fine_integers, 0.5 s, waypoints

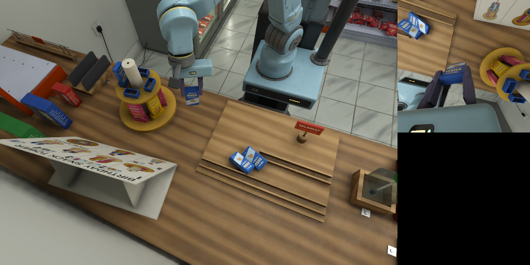R 536 -196 1092, 28 10 -96, 47 -88 5, 38. Base. Camera 887 39 1604, -42 -25 -87, -40 92 -7
53555,-19558,109162,-29874,-7554,-4642,3788,0,0,0

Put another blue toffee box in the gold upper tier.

55676,-38074,112532,-31635,-2923,-3812,0,2,11,0
